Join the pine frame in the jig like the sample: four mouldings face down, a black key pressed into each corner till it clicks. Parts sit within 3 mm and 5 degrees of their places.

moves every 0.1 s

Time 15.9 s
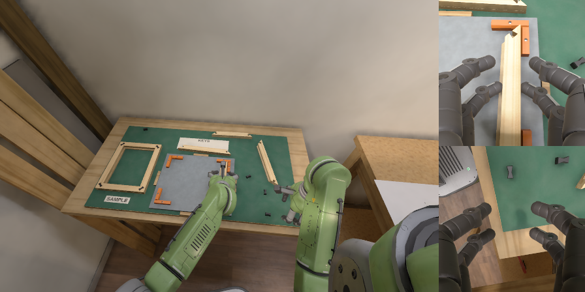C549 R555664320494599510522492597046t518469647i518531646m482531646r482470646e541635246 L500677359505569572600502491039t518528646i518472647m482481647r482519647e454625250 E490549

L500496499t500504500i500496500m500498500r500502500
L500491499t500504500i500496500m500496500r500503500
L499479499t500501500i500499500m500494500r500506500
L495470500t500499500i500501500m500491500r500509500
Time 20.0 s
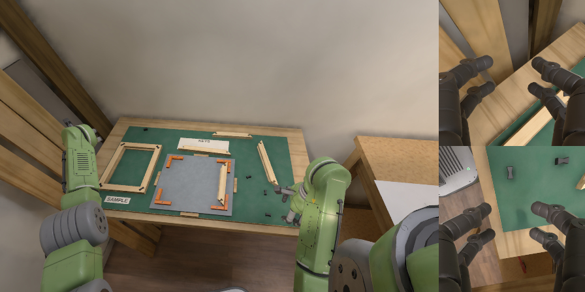C549 R556665319494599510522492597046t518469647i518531646m482531646r482470646e541635246 L356656389449567554573501569044t518530646i518470647m482470647r482530647e421610286 E490549

hold
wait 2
R502500499500499498500
R506501500500497496500
R510501501500494493500
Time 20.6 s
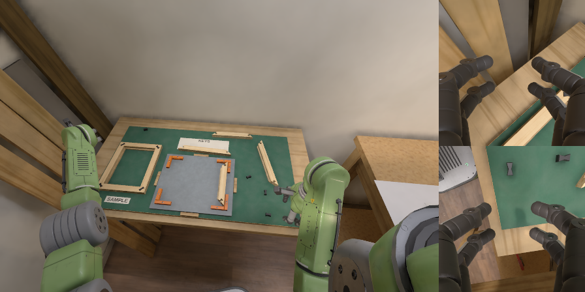C549 R557665320497600509519491598046t518469647i518531646m482531646r482470646e541635246 L356656389449567554573500569044t518530646i518470647m482470647r482530647e421610286 E490549

R513501503500492490500
R516501505500489487500
R520500506500487484500
R523497509500485481500
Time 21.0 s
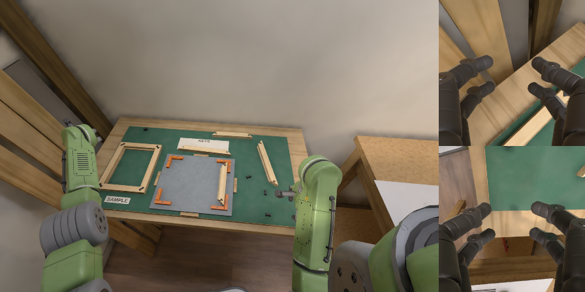C549 R565665322515598510501490599046t518469647i518531646m482531646r482470646e541636247 L356656389449567554573501569044t518530646i518470647m482470647r482530647e421610286 E490549

R525494512500482478500e501500503
R526490516499479475500e501499503
R526485520499477472500e501500503
R525478524499475470500e501502504
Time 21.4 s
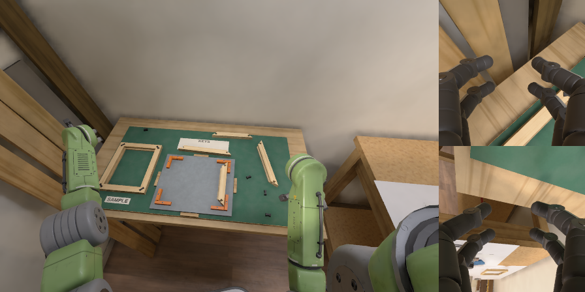C549 R576661330545588517468498595046t518469647i518531646m482531646r482470646e542636248 L356657389449567554573501569044t518530646i518470647m482470647r482530647e421610286 E490549

R521471529499474467500e501502504
R515464535498472464500e501501504
R507457540498470461500e501500504
R496449544497469459500e500501504
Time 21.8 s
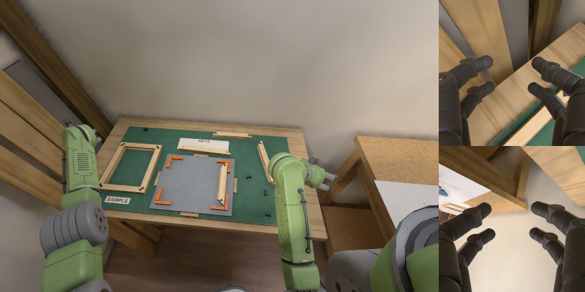C549 R582645345572558538439526575046t518469647i518531646m482531646r482470646e542636249 L356656389449567554573501569044t518530646i518470647m482470647r482530647e421610286 E490549

R484444546497469457500e500502505
R472440546498469453500e500502504
R461441542498471450500
R451449535498474448500
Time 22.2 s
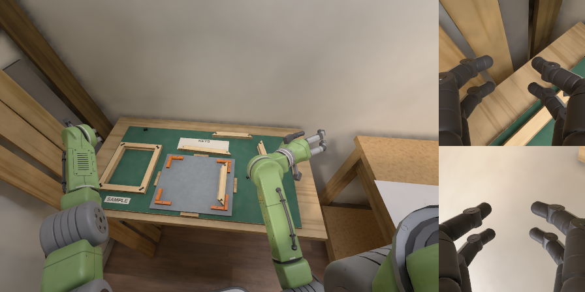C549 R570620365573511567446570547046t518469647i518531646m482531646r482470646e542637251 L356656389449567554573501569044t518530646i518470647m482470647r482530647e421610285 E490549

R443463529498475446500
R432483524497474444500
R420508520494471444500
R411531515490469446500
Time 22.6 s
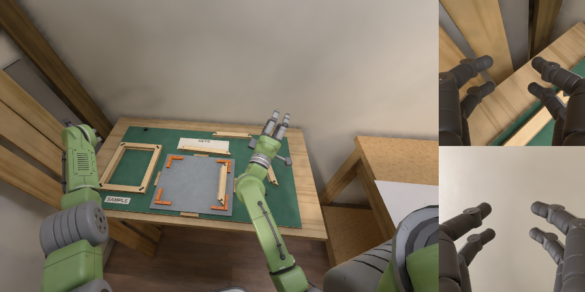C549 R540614375536473589498596529046t518469647i518531646m482531646r482470646e543640248 L356656389449567554573501569044t518530646i518470647m482470647r482530647e421610285 E490549

R412545510487468450500
R422544508487470456500
R437533509488473462500
R453518512489477467500
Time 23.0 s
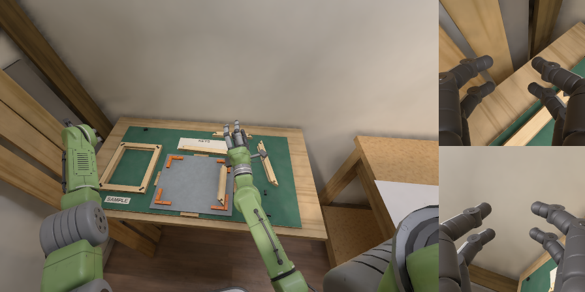C549 R508630380485484598545587521046t518469647i518531646m482531646r482470646e544640246 L356656389449567554573501569044t518530646i518470647m482470647r482530647e421610286 E490549

R467508513491481470500
R477504512492484471500e494467516 Le500501501
R485506509491485472500e495481516 L501499499
R492512509489487470500
